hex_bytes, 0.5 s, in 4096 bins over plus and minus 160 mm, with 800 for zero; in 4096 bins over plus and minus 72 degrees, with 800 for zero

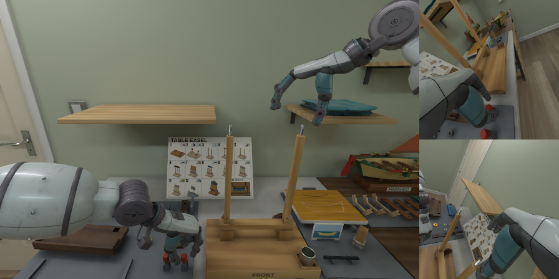R 242 111 538, -16 97 16, -70 -22 68, 100, tips 21 -2 153, 34 118 155, 10 118 155. L -72 521 422, 0 100 -1, -87 0 -50, 15, tips 21 -33 153, 23 -83 155, 8 -54 93. Base. Head 0 20. Camera 1391, 0 34 94, 100 0 0

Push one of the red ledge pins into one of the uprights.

7FE80180780080080029780080080080080080080080080080380382F800800800F1F7FC7A47FC7FD846801800800800800800800800800
